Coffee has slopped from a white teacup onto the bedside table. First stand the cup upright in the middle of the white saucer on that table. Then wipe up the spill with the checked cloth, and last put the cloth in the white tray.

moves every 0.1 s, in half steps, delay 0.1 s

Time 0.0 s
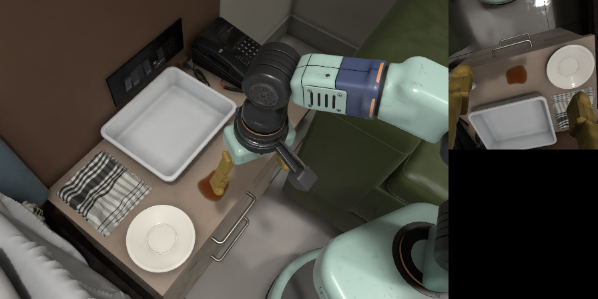C560 R514633314500600500408500461100e560568294

hold
R500504500
R500514500e500514500
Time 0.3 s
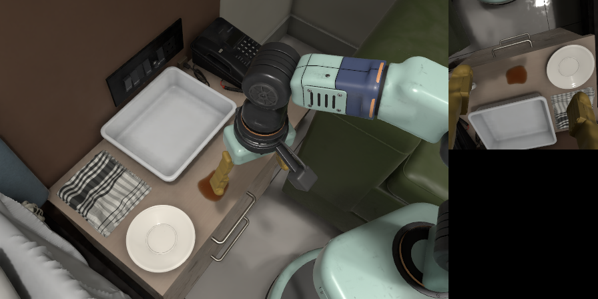C560 R514633314500600500408500461100e560568294

R500528500e500530500
R500540500e500542500
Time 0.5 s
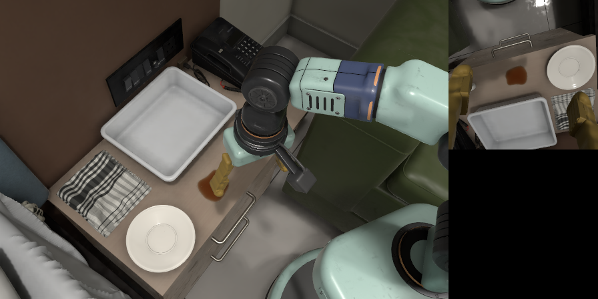C560 R514635314500600500408500461100e560568294

R500550500e500544500
R500552500e500544500
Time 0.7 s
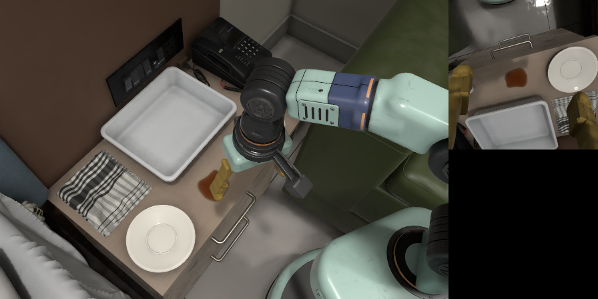C560 R514640314500600500408500461100e560573294

R500548500e500542500
R502542499e500542500
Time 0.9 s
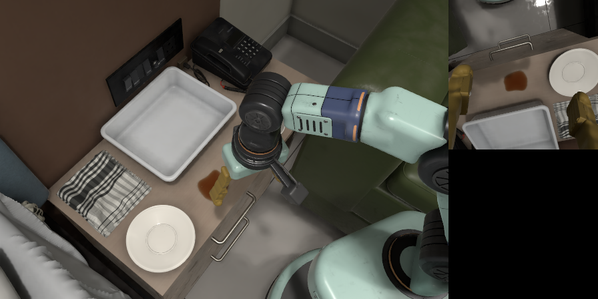C560 R514645314500600500408500461100e560577294

R502540499e500542500
R500540500e500542500
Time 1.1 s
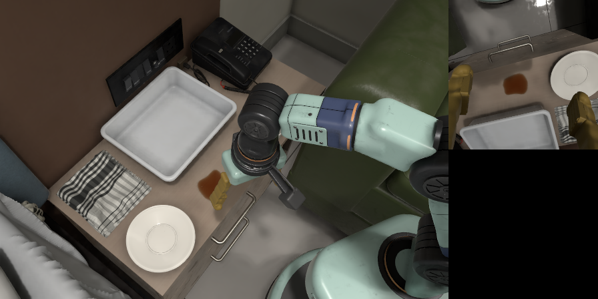C560 R514650314500600500408500461100e560582294

R500540500e500542500
R500542500e500542500
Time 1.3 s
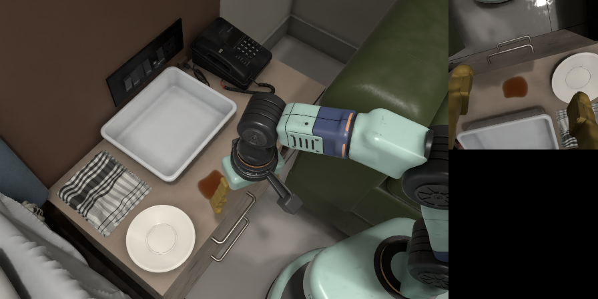C560 R514654314500600500408500461100e560586294

R500542500e500542500
R500540500e500542500
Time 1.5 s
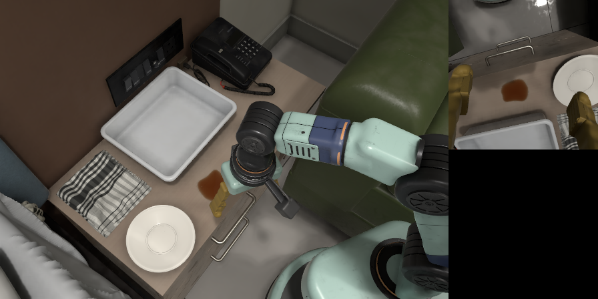C560 R514658314500600500408500461100e560591294

R500540500e500542500
R501538502e502542499
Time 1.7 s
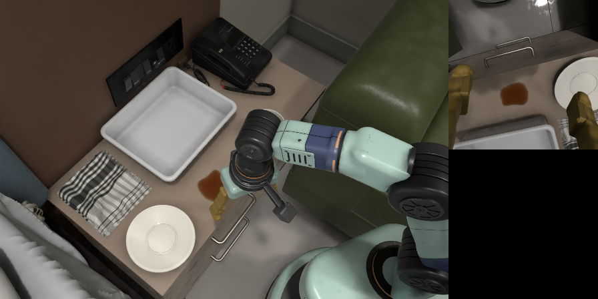C560 R514663314500600500408500461100e560595294

R501528502e502538499
Re502522499
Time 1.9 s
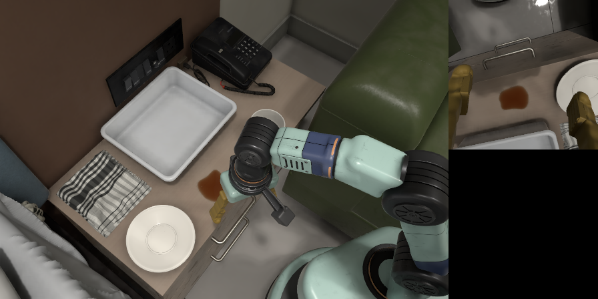C560 R514667314500600500408500461100e560600294

hold
hold
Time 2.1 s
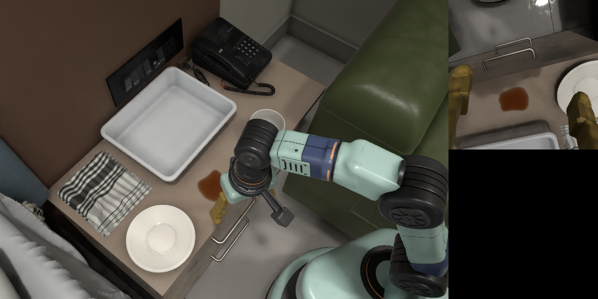C560 R514667314500600500408500461100e560602294

hold
hold
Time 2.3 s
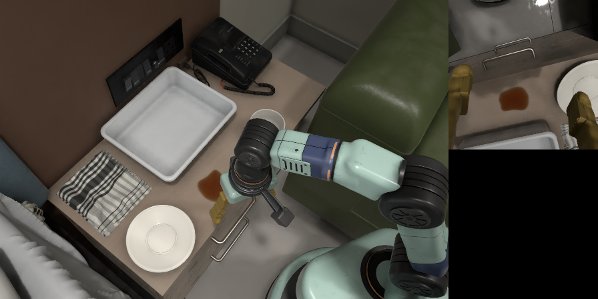C560 R514667314500600500408500461100e560602294

R505504509498510499500
R509504522496520499500
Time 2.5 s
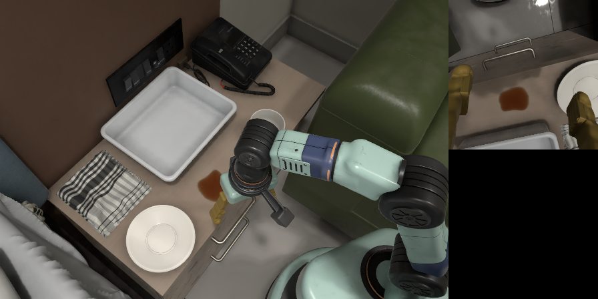C560 R514667314500600500408500462100e560602294

R510506534493530498500
R512508540493534498500
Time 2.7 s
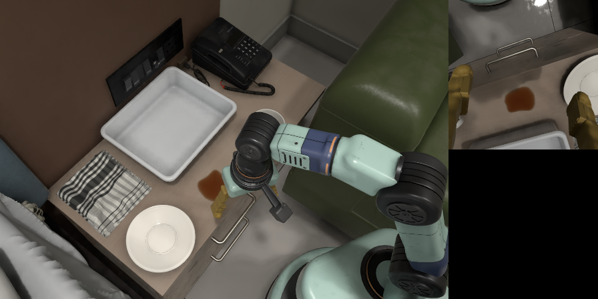C560 R515668317501600498405500470100e560603295

R513508544493538498500
R515508544492538500500
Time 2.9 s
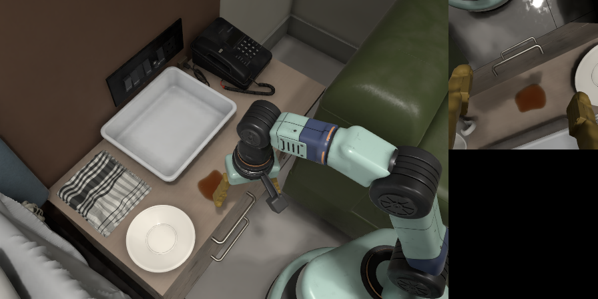C560 R516669321501600495401500483100e559604298

R515508544492538500500
R513508544494538500500
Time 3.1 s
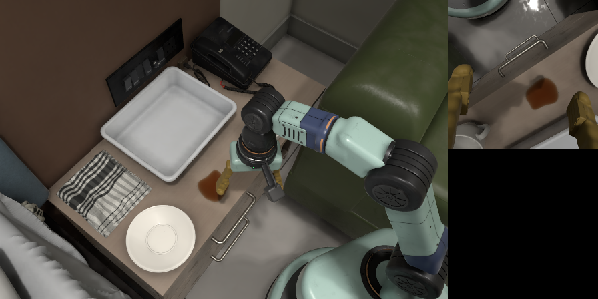C560 R518670326500600491400500497100e559605301

R514508546494538500500
R513506544492538500500
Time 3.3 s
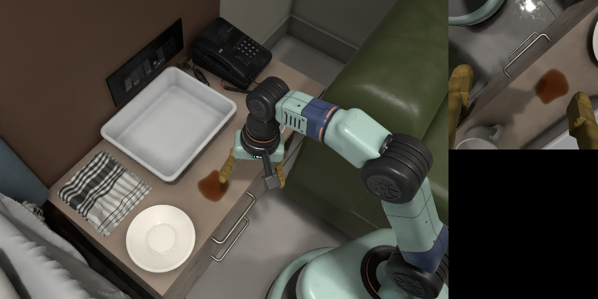C560 R519670331499599489401500511100e559606304

R513506544492538502500
R513508544492538502500
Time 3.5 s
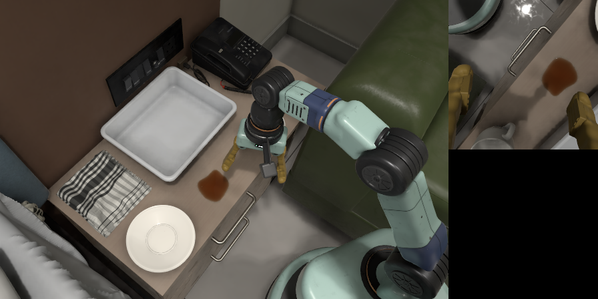C560 R520671335496599485403500525100e559608308

R513508544494538502500
R513508544495538504500
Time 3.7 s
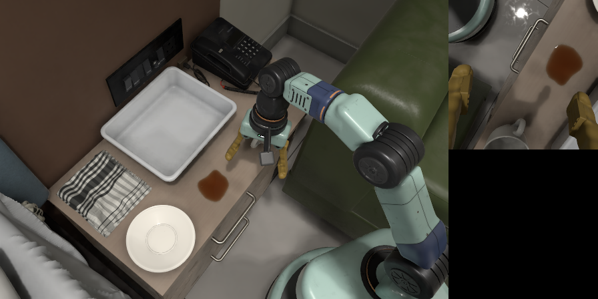C560 R522672340493598483408500538100e559610311

R513508544495538504500
R512506547493538504500
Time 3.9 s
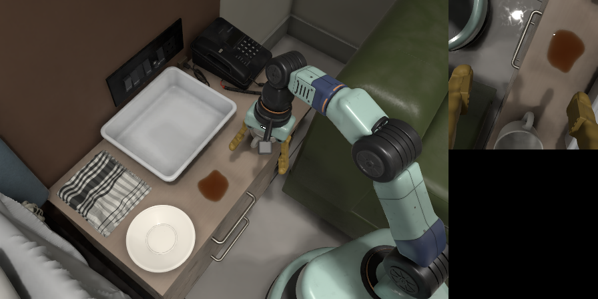C560 R523673345490598482414500551100e560611314

R512506547493538506500
R513508544495538506500
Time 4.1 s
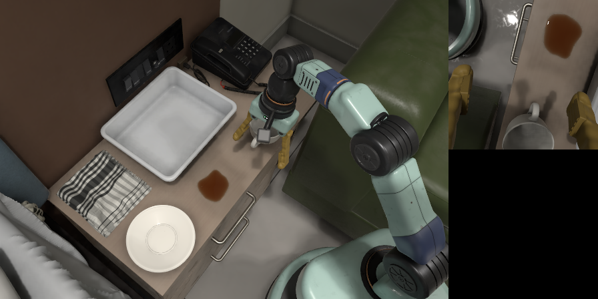C560 R524673350485597481422501562100e561614317

R513508544495538506500
R511508545495538506500
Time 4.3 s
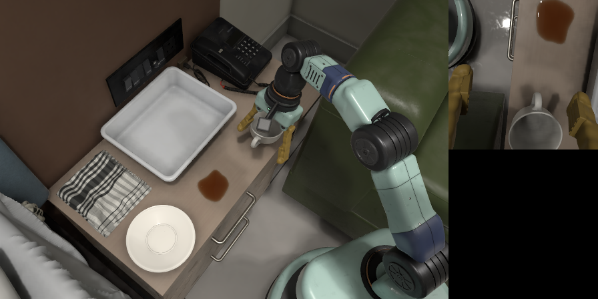C560 R526674354481596481431500573100e562616320

R512508547496538507500
R512508547498538507500
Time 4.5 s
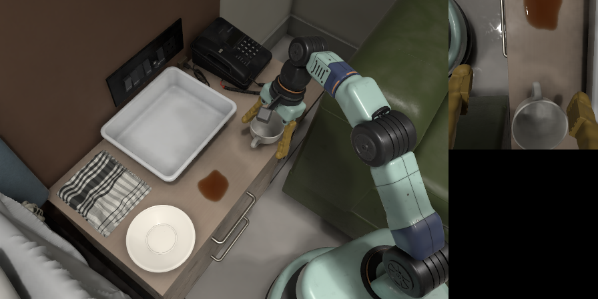C560 R527675359476595482442501582100e563618323

R512510547498538507500
R512514547498538507500
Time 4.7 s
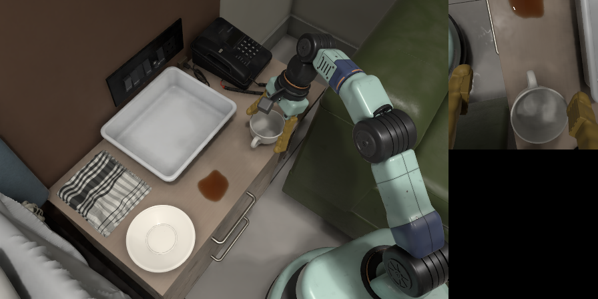C560 R528676364471595485454500589100e565620325

R512520547498538507500
R514526546499538504500
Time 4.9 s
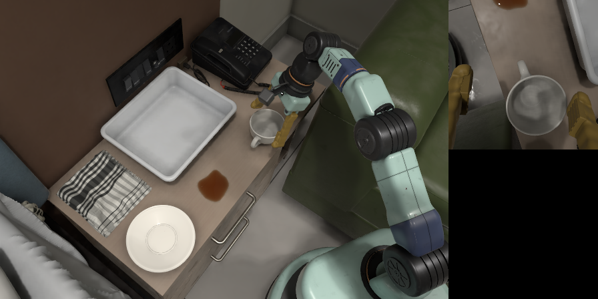C560 R529678369467594488467500594100e567622327

R511526538501532502500
R507522529501524502500
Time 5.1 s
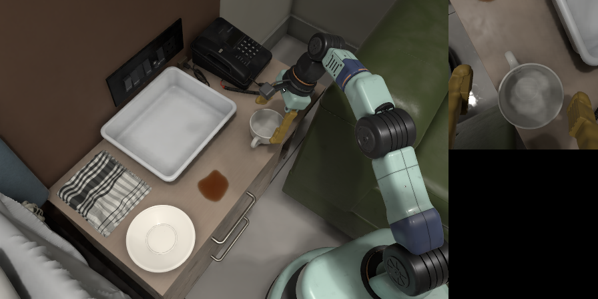C560 R531681373464593492480501598100e568624329

R503512516501514502500
R502504506
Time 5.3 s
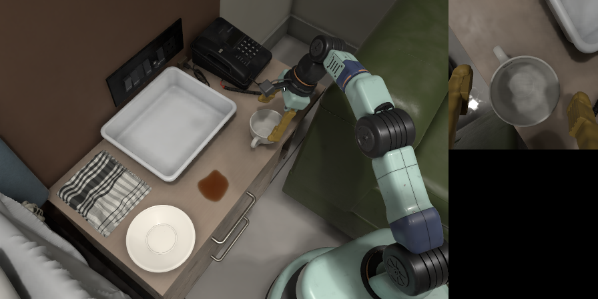C560 R531683376463593494487501599100e569625330

hold
hold
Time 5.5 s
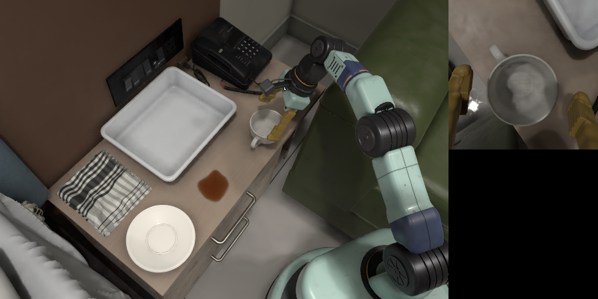C560 R531683376463593495488500599100e569625330

R502510501
R502520501
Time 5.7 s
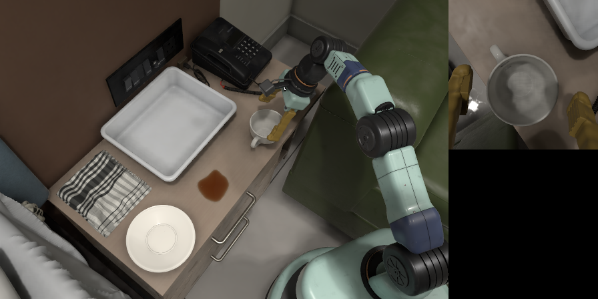C560 R531683376463593495488500599100e569625330

R502526501
R502526501
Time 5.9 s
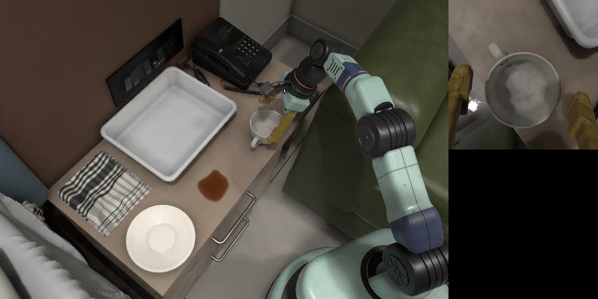C560 R532686376463593495488500599100e569626331

R502524501
R500520500500500500460
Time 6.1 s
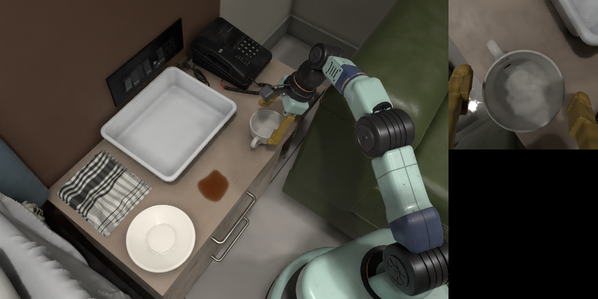C560 R532688376463593495488500599100e569626331

R498512501500500500460
R500504500500500500460
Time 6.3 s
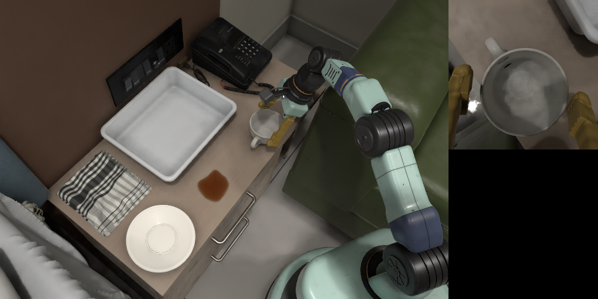C560 R532690376463593495488501599100e569627331

R500500500
R500500500501500502460
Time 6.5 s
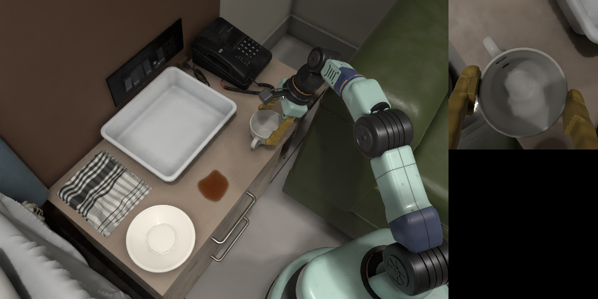C560 R532691376463593495488500599086e569627331

R500500500501500502490
R500500500500500500490
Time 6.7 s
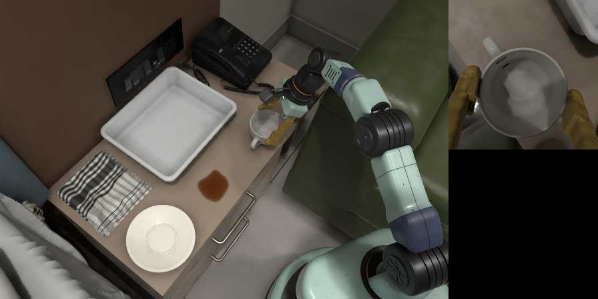C560 R532690376462592495488500599086e569627331

R500500500500500500490
hold
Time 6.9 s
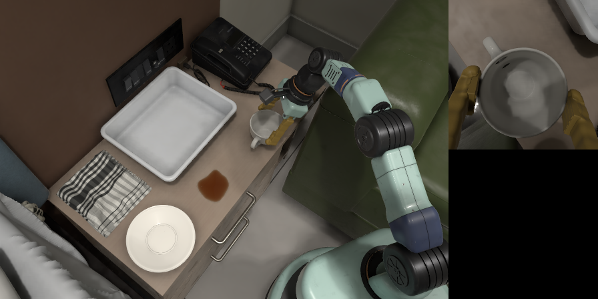C560 R532691376462593495488500599086e569627331

R500500500500500500500
hold
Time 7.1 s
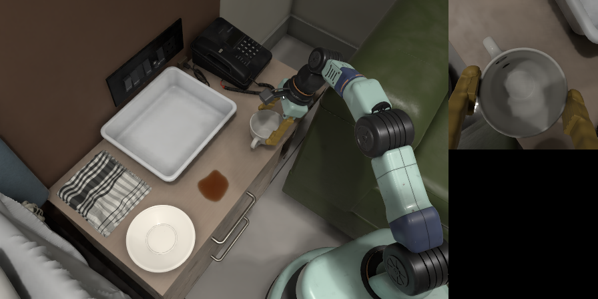C560 R532691376462592495488500599086e569627331

hold
hold
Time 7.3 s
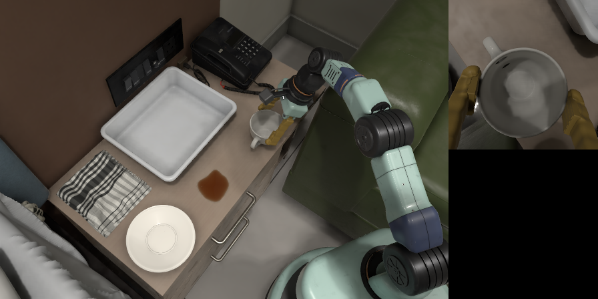C560 R532691376462593495488500599086e569627331

R497484497
R493466492
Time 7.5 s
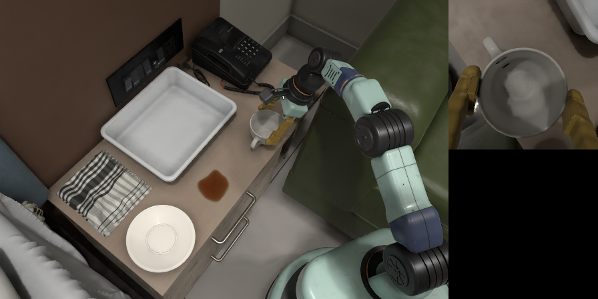C560 R532690376462593495488500599086e569627331

R481444479
R465432460
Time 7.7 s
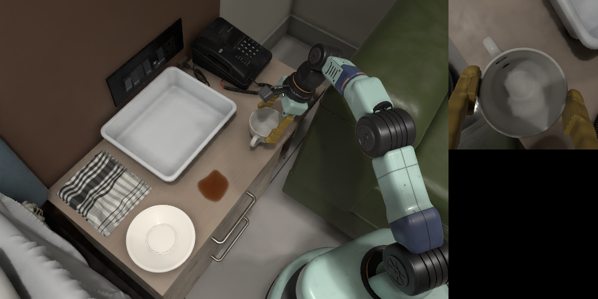C560 R531686375463593495488500599086e569625330

R446446439
R431472423500502500500
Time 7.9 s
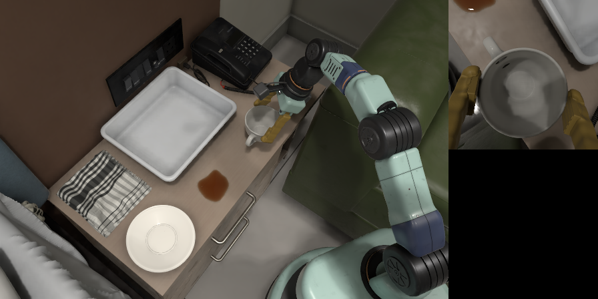C560 R526679370463593496488500599086e568620327

R424490414
R422496413
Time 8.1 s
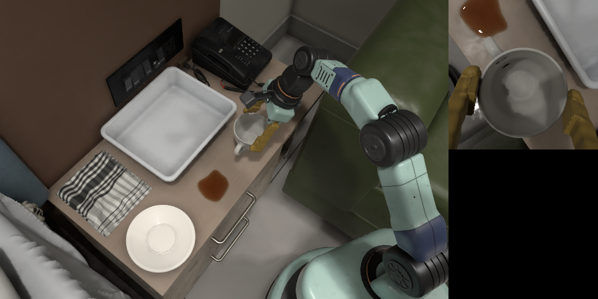C560 R519677362463593497489499599085e565615321

R422498413
R421500411
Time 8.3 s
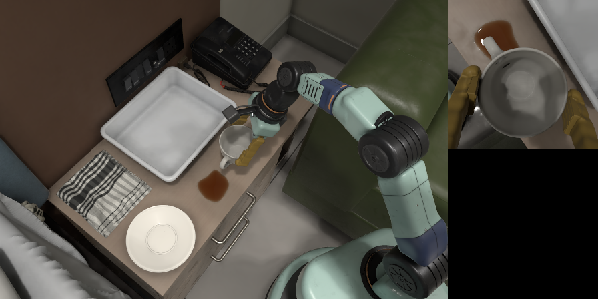C560 R511677353463593497489499599085e562611315

R421500411499502502500
R422500413
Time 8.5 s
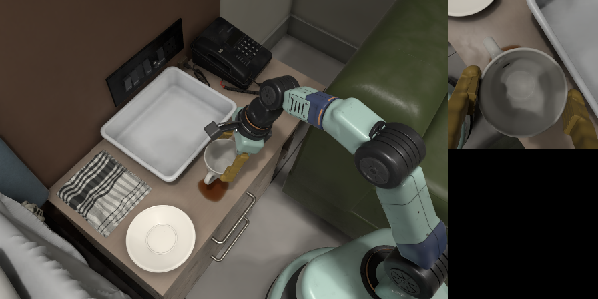C560 R502677343463593497490499599085e559609311

R422498413
R422500413
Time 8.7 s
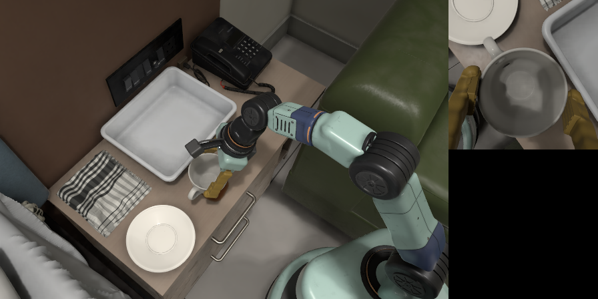C560 R494677334463593497491499600085e556609307

R422500415
R423504417498502501500
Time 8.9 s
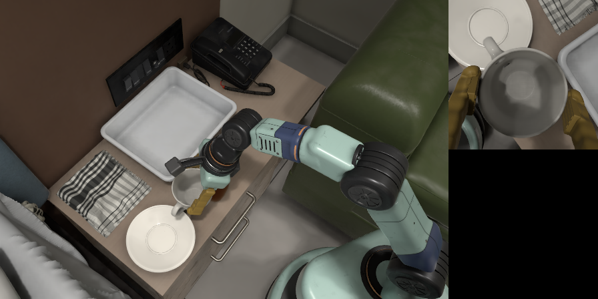C560 R486677325463593497491499600085e553610303

R432516424
R441528436
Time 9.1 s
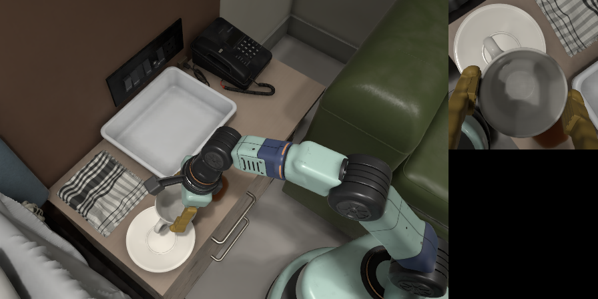C560 R479678316463593498492499600085e548612300

R457530454
R472524471499500502500
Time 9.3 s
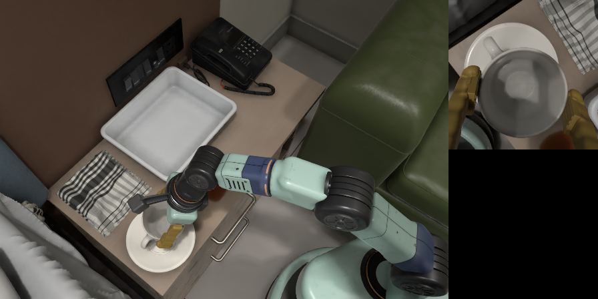C560 R473681310463593497491499600085e544616297

R488514487
hold
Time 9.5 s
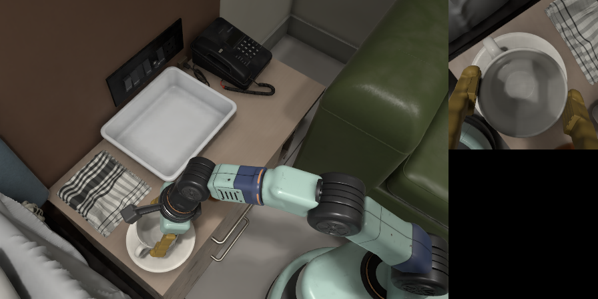C560 R471683307463593497492500600085e541618296

hold
hold
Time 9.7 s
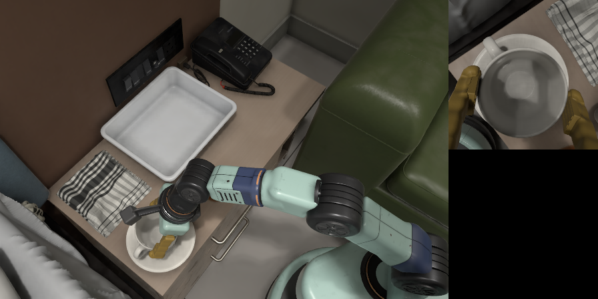C560 R471684307463593497492500600085e541618296

R501508502
R501518502
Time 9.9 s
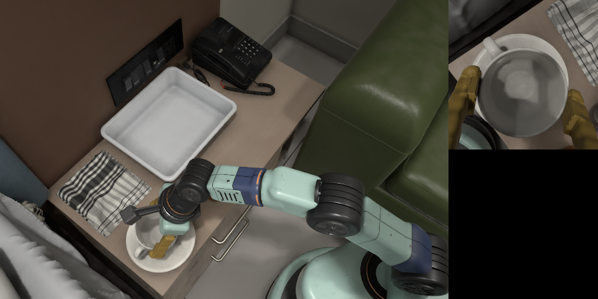C560 R471684307462593497492500600085e541618296

R501522504
R501520504
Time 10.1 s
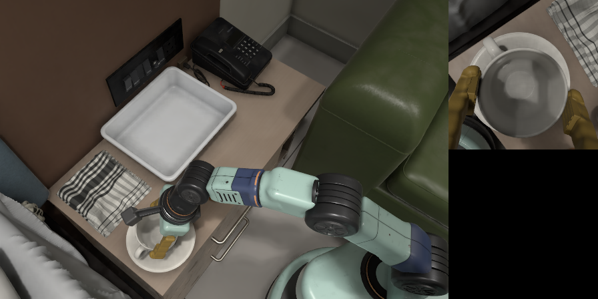C560 R471686308463593497492500600085e541619296

R501514502
R500510500
